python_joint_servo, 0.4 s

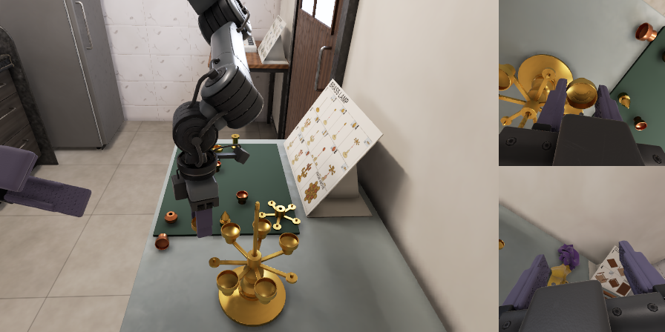R joints -38 12 3 134 -22 -11 -41, 398 -170 430, 89 42 -17, 38 -48 79, 94. L joints 32 22 -66 87 -79 -52 10, 345 82 163, 0 0 -100, -79 61 0, 39. Torso joints 727. Base. Camera 651 -263 597, -42 72 -55, 85 52 3
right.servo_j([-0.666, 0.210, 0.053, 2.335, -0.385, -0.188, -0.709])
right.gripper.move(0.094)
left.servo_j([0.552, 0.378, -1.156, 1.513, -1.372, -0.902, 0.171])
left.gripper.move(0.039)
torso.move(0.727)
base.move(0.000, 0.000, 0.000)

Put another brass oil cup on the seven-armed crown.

right.servo_j([-0.667, 0.211, 0.054, 2.337, -0.386, -0.190, -0.706])
left.servo_j([0.713, 0.283, -1.255, 1.341, -1.340, -0.784, 0.201])
left.gripper.move(0.030)
torso.move(0.726)
